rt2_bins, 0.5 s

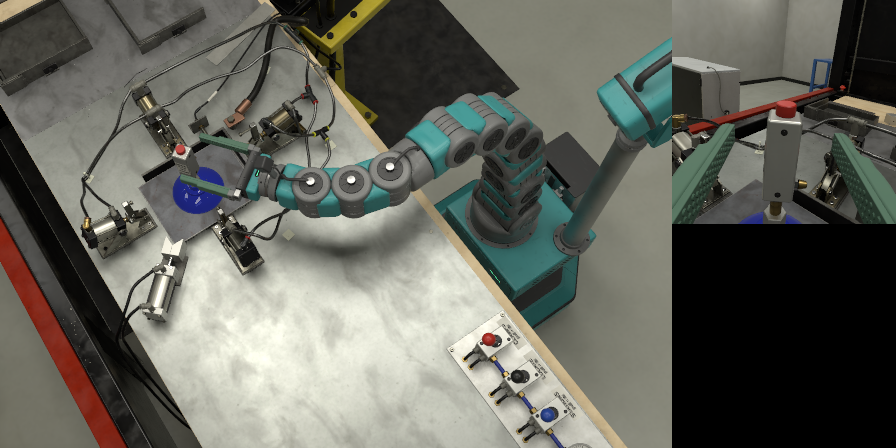R 663 -266 1022, 60 -80 -3, -80 -60 0, 80. Camera 802 502 2370, -19 -35 -92, -83 56 -4

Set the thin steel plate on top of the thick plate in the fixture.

0 99 168 154 128 128 128 0
